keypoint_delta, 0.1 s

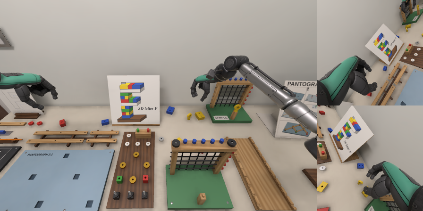R 193 378 520, -2 100 -3, -56 1 83, 30, tips 15 24 125, 24 69 126, 7 69 125, -10 40 66, -22 39 59. L -398 294 376, 6 99 13, -43 14 -89, 23, tips 16 -20 124, 15 -73 126, 6 -43 74, -10 -40 66, -21 -39 60. Base. Head 0 35. Camera 1355, 0 64 77, 100 0 0

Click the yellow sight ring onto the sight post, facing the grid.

R495515497510500502507500511t500500500i500499500m500499500r500500500l500500500 L500500500502500504498501496t500500500i500500500m500500500r500500500l500500500 B500500500
